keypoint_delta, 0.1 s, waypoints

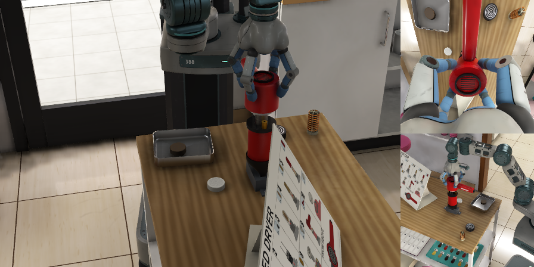R 118 643 1207, 0 100 0, 85 0 -52, 68, tips 0 -43 157, 44 0 157, 0 45 157, -44 0 157. Base. Camera 901, -1 53 84, 100 3 0

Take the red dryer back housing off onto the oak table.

R480470489512500494488500510t500528489i456500479m500456480r543500480 B500500500
